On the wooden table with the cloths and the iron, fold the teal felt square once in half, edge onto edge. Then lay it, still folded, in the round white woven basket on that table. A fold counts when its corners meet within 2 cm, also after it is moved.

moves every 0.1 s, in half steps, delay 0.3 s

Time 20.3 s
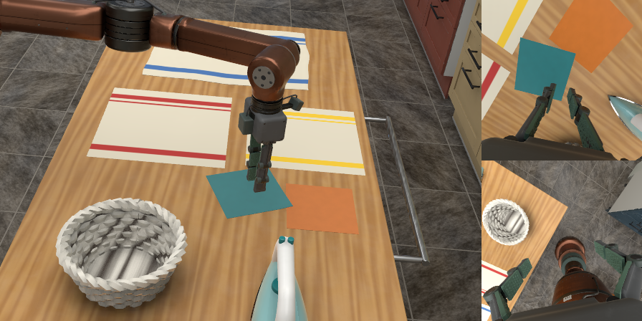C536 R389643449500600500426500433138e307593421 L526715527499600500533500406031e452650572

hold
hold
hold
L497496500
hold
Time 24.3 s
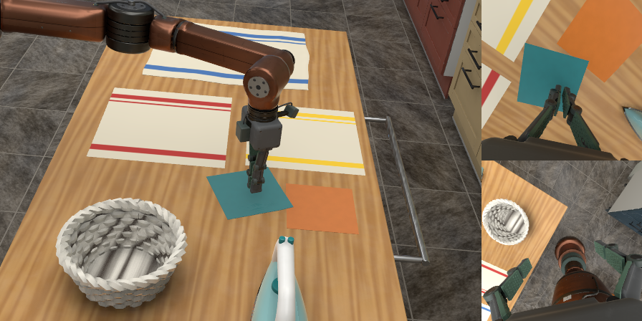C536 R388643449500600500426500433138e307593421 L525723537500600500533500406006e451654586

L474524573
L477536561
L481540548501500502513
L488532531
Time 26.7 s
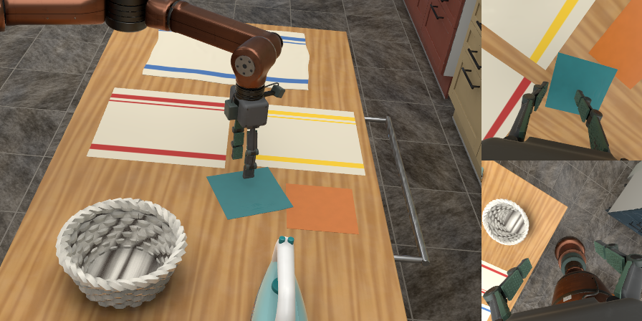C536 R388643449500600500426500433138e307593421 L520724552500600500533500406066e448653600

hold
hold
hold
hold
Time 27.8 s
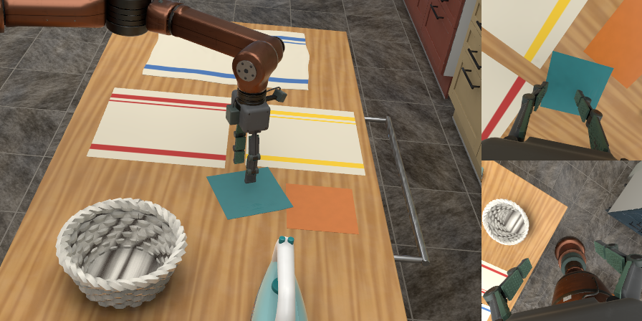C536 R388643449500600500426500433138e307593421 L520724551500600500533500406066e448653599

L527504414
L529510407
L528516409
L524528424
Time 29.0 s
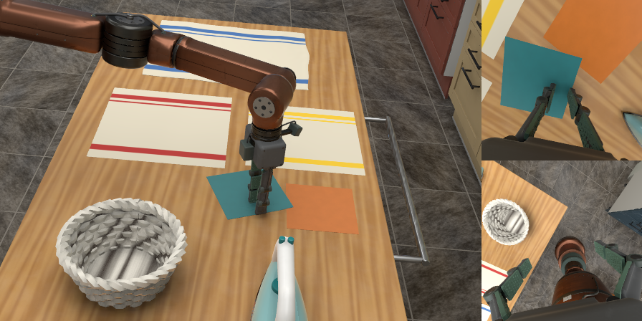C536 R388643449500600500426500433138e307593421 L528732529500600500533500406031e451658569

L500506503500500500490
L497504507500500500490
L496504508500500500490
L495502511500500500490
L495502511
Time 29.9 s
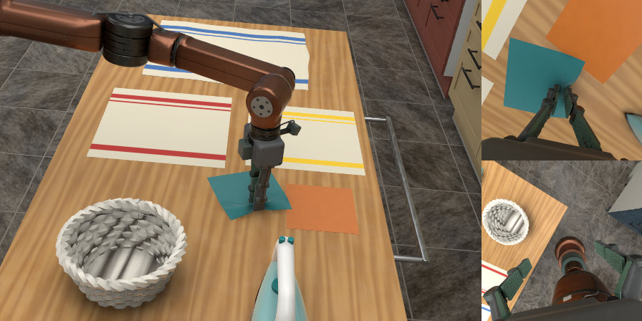C536 R388643449500600500426500433138e307593421 L527732530500600500533500406013e451658571

L497496507500500500500
hold
hold
hold
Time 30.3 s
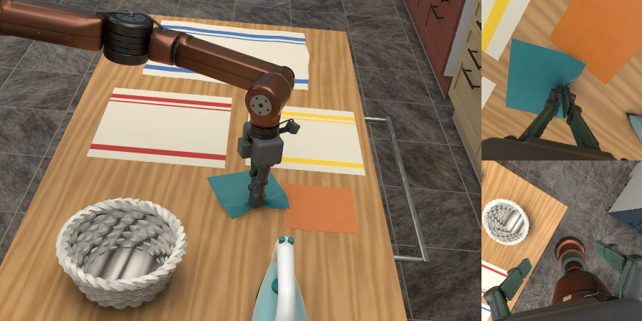C536 R388643449500600500426500433138e307593421 L527732532500600500533500406006e451658574

hold
L498480504
L495462511
L492448523
L485446538
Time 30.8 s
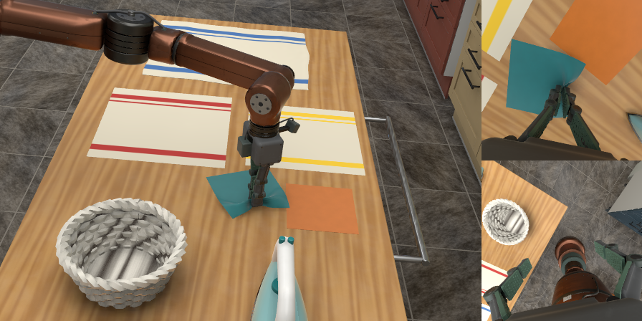C536 R388643449500600500426500433138e307593421 L527732532500600500533500406006e451658574

L480454551
L477466561
L475480568
L475494572
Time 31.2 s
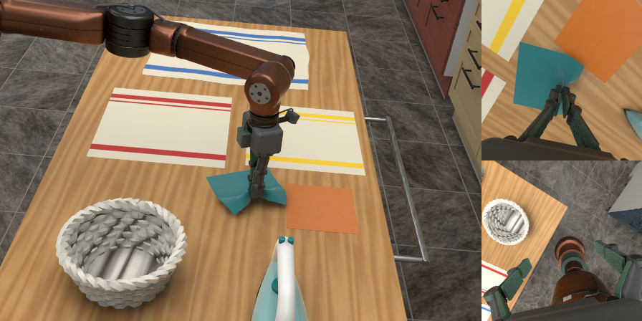C536 R388643449500600500426500433138e307593421 L526725535500600500533500406006e451654582

L474508570
L476522569
L479532557
L484538546500500500514
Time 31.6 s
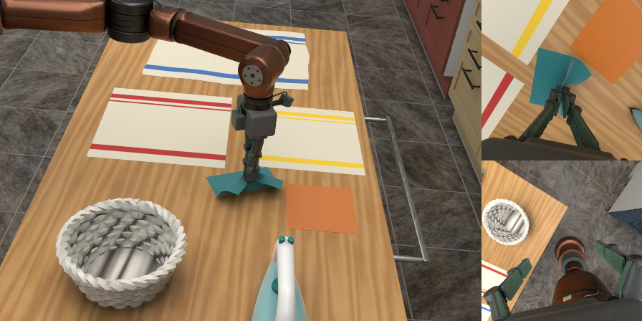C536 R388643449500600500426500433138e307593421 L523722544501600500533500406006e450653592

L488530528
hold
hold
L498498504501500502504
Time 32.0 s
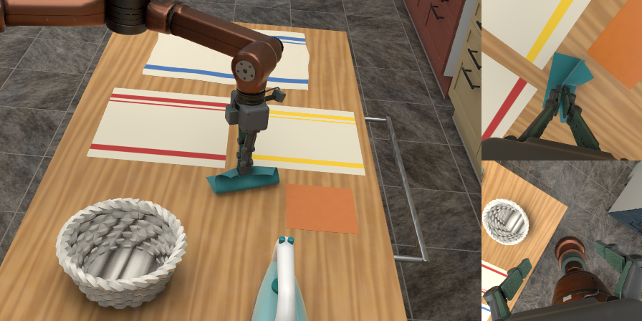C536 R388643449500600500426500433138e307593421 L519727554500600500533500406009e447653603

L495490511
L494482522500500500505
L489476533500500500500
L486474539500500500510
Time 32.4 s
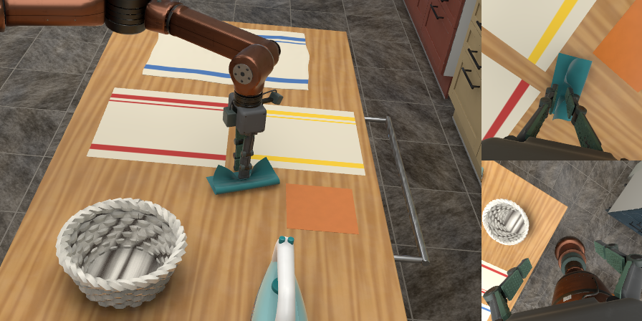C536 R388643449500600500426500433138e307593421 L519728555500600500533500406024e446653603

L484476539
L486478532500500500516
L492482516
L502484496500500500518
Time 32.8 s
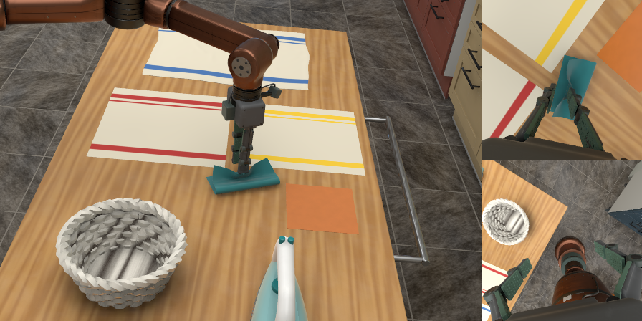C536 R388643449500600500426500433138e307593421 L517725560500600500533500406035e445650608

L509492471
L517498451500500500514
L520508436
L522512432500500500500
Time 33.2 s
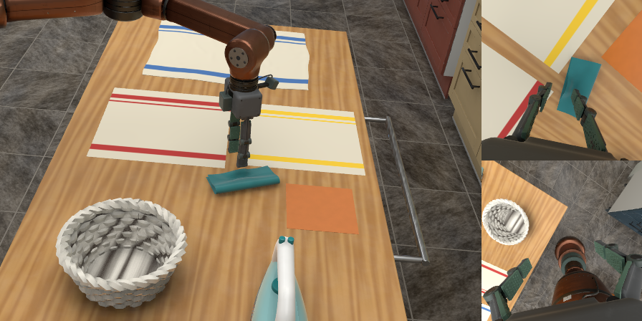C536 R388643449500600500426500433138e307593421 L516722562500600500533500406057e444649610

L516510447
hold
hold
hold
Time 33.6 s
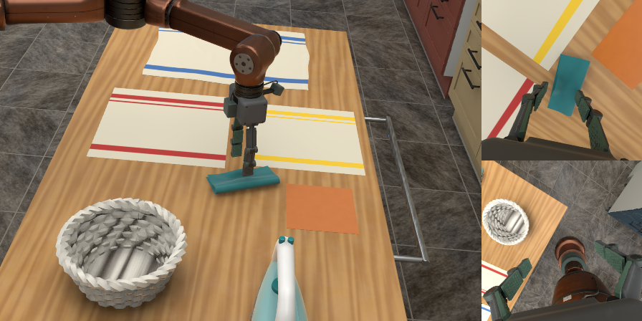C536 R388643449500600500426500433138e307593421 L519723553500600500533500406067e447652600

hold
hold
hold
hold
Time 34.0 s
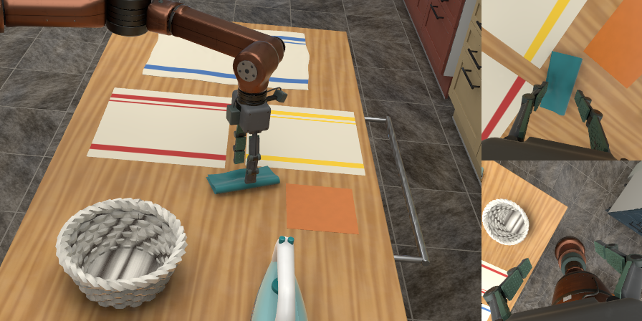C536 R388643449500600500426500433138e307593421 L520724551500600500533500406067e448653599

L502514496500500500497
L505528494
L504540492
L504542492
L502536496
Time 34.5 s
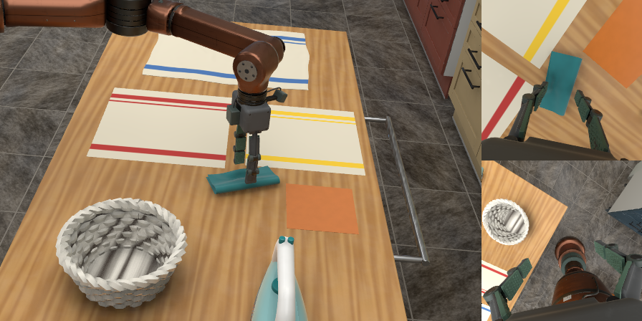C536 R388643449500600500426500433138e307593421 L520725550500600500533500406064e448653598

L500528500500500500490
L498518504
L494508509500500500483
L494504512
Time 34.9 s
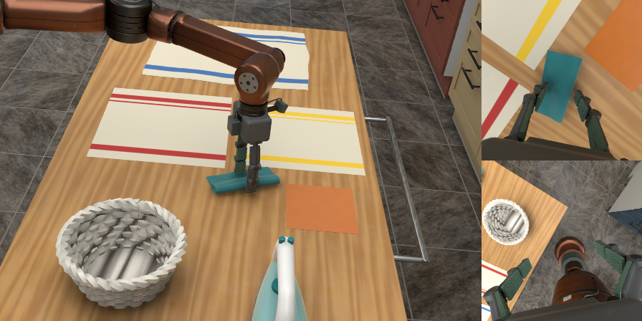C536 R388643449500600500426500433138e307593421 L521731549500600500533500406063e448656596

L493504515500500500490
L494504516500500500490
L493504517500500500490
L494504516497500500490
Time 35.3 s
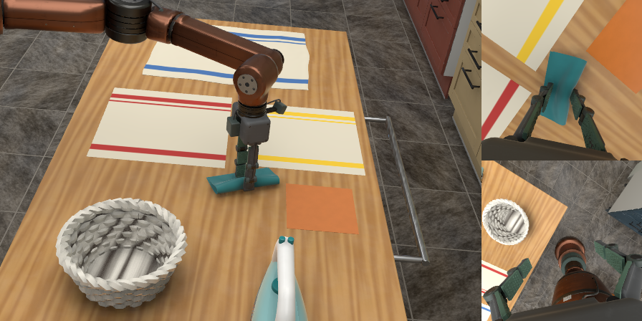C536 R388643449500600500426500433138e307593421 L520732551500600500533500406040e448656597

L493504517497500500490
L493504517498500501490
L494502516500500500490
L494500512
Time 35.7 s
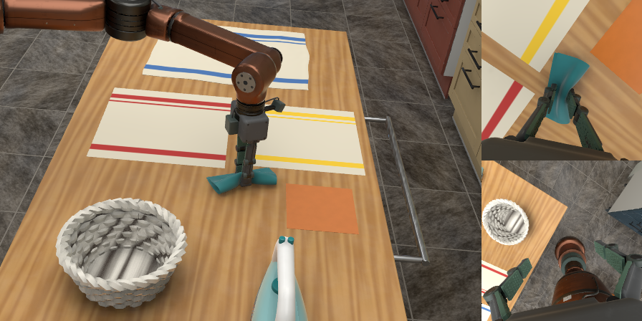C536 R388643449500600500426500433138e307593421 L520732553500600500533500406020e447656600

L496492508
L495472504
L496448498
L492420489
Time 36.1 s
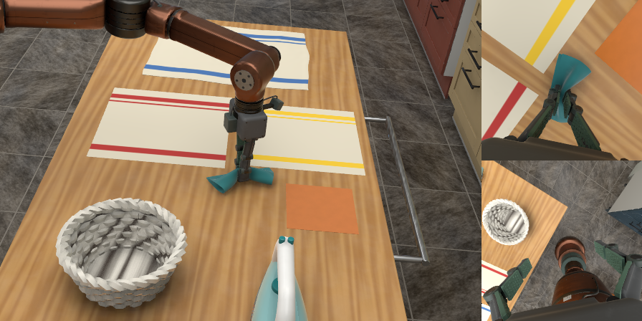C536 R388643449500600500426500433138e307593421 L519732555500600500533500405010e447655602

L485402479
L478400469
L471412464
L476440470
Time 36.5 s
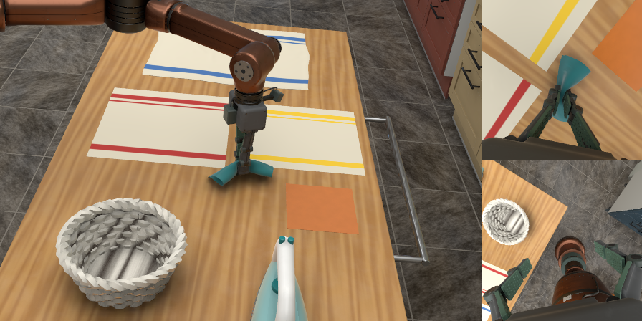C536 R388643449500600500426500433138e307593421 L518723554500600500533500406010e447651604

hold
hold
hold
hold
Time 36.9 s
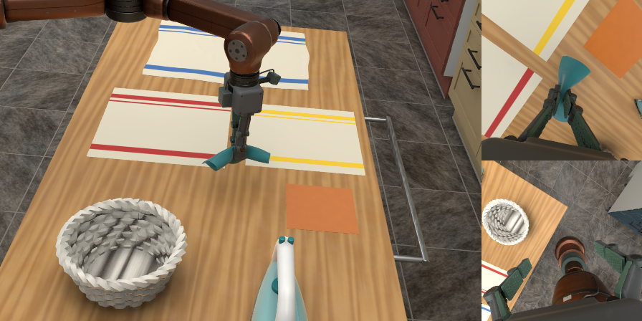C536 R388643449500600500426500433138e307593421 L515712550500600500533500406010e447646604

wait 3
L489478485
L478456469
L459434443e505484486
L444424422e504488482
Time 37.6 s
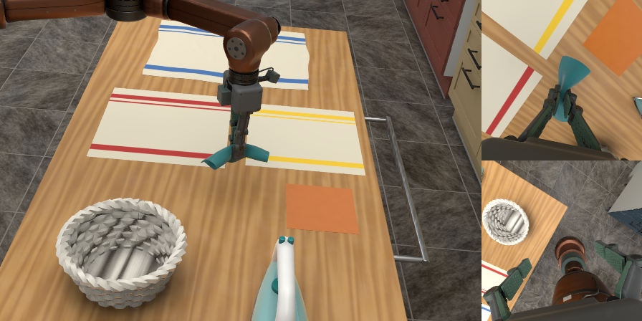C536 R388643449500600500426500433138e307593421 L514711550500600500533500406010e447646604

L428428404e509490471
L420438392
L414450384
L412460381
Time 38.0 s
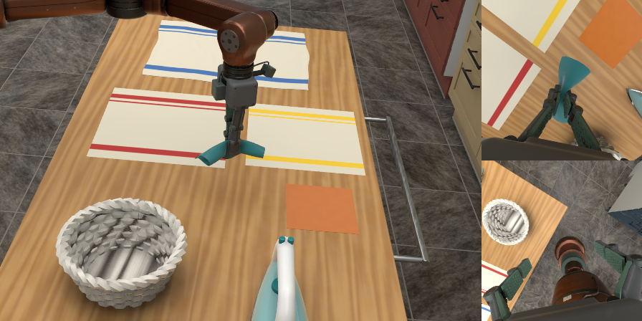C536 R388643449500600500426500433138e307593421 L509703541500600500533500406010e447644602

L411470379
L410476378
L408484376
L410488375
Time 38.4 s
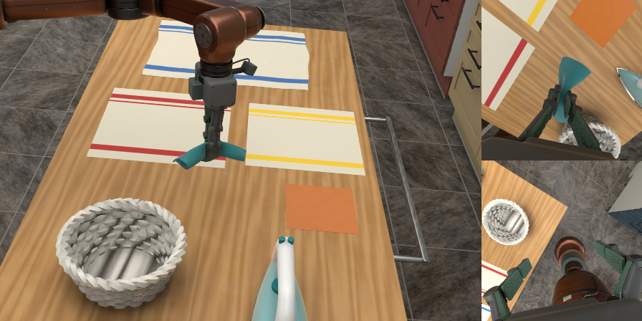C536 R388643449500600500426500433138e307593421 L498696527500600500533500406010e449643597

L410496375
L408500376
L408506376e503508402
L408510376e499500407
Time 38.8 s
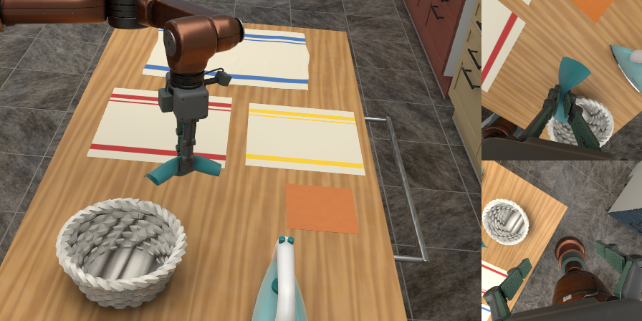C536 R388643449500600500426500433138e307593421 L485693508500600500533500406010e451645586

L411518379
L414524384
L426526401
L441524422
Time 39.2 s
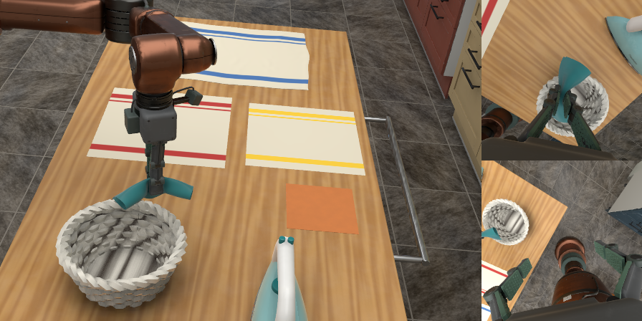C536 R388643449500600500426500433138e307593421 L470694487500600501533501406010e452646568

L462516451
L478508474
L492504489
hold
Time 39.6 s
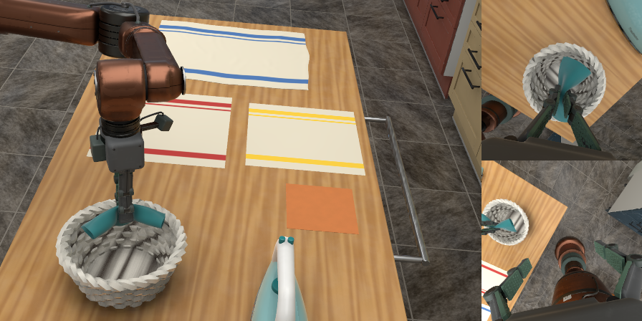C536 R388643448500600500426500433138e307593421 L460697472500600501533501406010e450648556

hold
hold
L501514502
L504530505
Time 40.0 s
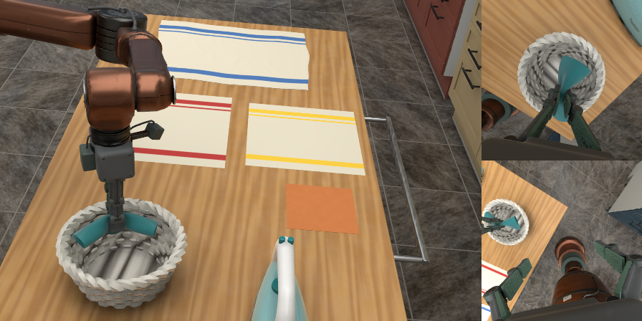C536 R388643449500600500426500433138e307593421 L458698470500600500533500406010e450648555

L507554507
L510570510
L509582509
L507586507
L504578505
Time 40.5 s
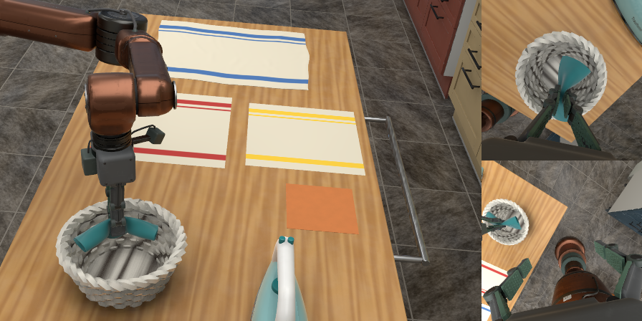C536 R388643449500600500426500433138e307593421 L458702470500600500533500406010e450650555

L504568502
L502556496
L503548490500500500512
L504542485
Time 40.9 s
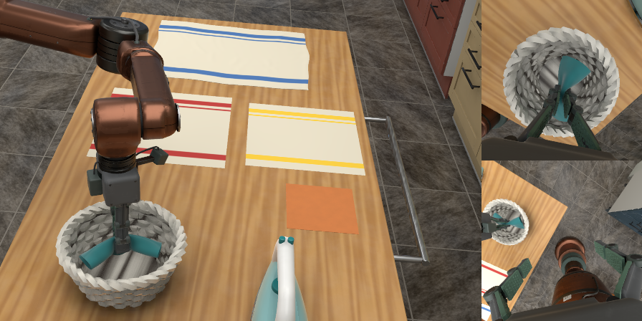C536 R388643449500600500426500433138e307593421 L460715471500600500533500406010e450657557

L507538483500500500527
L506534484
L504528485499500498529
L503522488
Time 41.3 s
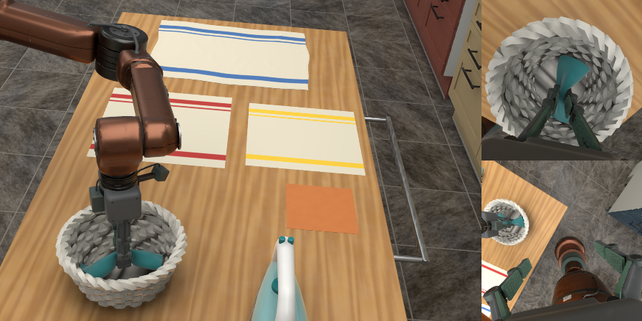C536 R388643449500600500426500433138e307593421 L460723470500600500533500406021e449660555

L503516490
L503510493
hold
hold
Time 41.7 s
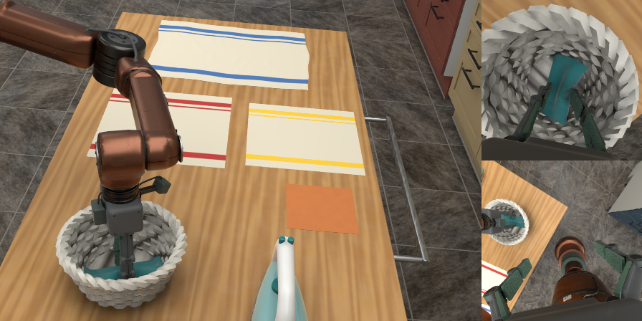C536 R388643449500600500426500433138e307593421 L461727468500600500533500406054e449662553

hold
hold
L498476501500500500516
L498450501500500500540
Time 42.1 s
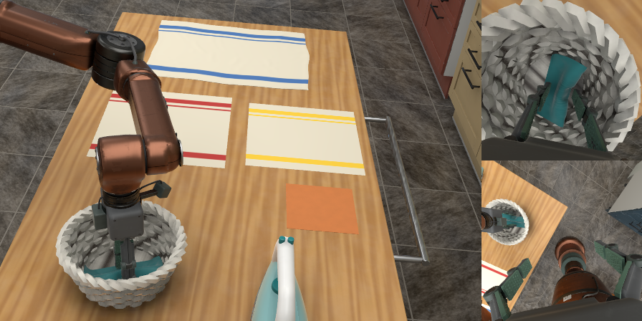C536 R388643449500600500426500433138e307593421 L462728467500600500533500406054e448662553

L500410500500500500540
L500382500500500500540
L499360498500500500540
L498352501501500502540
L498350501501500502540
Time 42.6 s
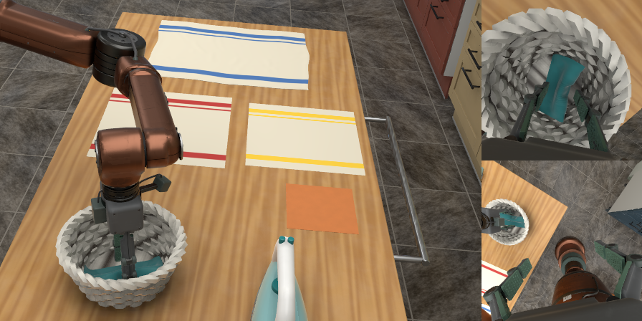C536 R388643449500600500426500433138e307593421 L462721467500600500533500406070e449657553

L498354501501500502540
L498374501500500500537e497426490
L498398501e497436492
L498434501
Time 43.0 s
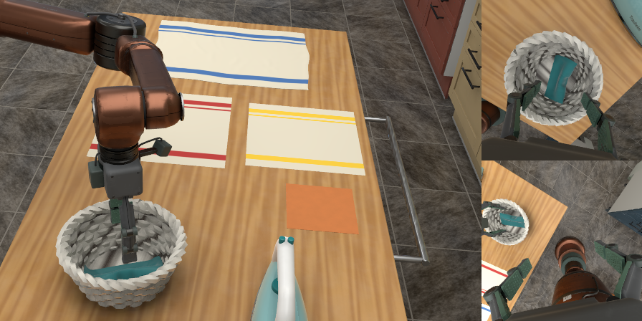C536 R388643449500600500426500433138e307593421 L462699467500600500533500406106e450647551

hold
hold
hold
hold
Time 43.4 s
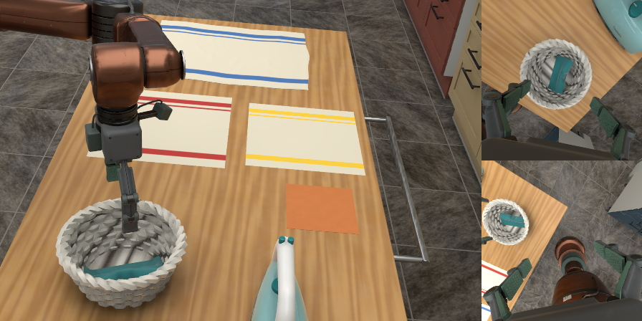C536 R388643449500600500426500433138e307593421 L461684467500600500533500406138e449639551

hold
hold
hold
hold
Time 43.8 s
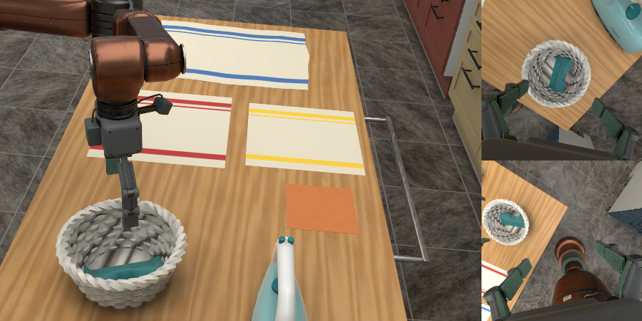C536 R388643449500600500426500433138e307593421 L461683467500600500533500406138e449638550

hold
hold
hold
hold
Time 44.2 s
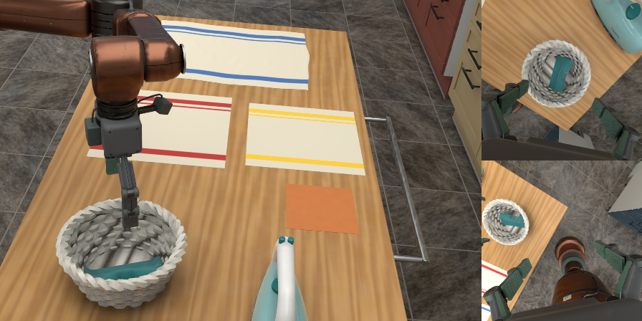C536 R388643449500600500426500433138e307593421 L461683467500600500533500406138e449638550

hold
hold
hold
hold
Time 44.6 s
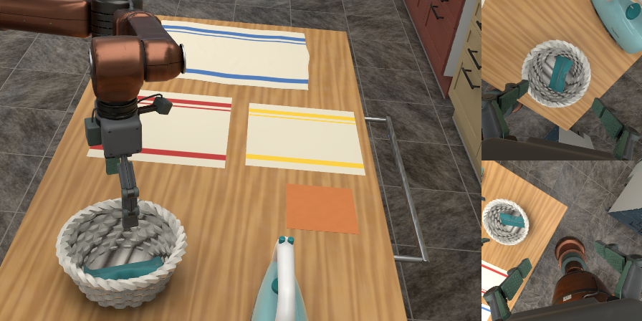C536 R388643449500600500426500433138e307593421 L461683467500600500533500406138e449638550

done
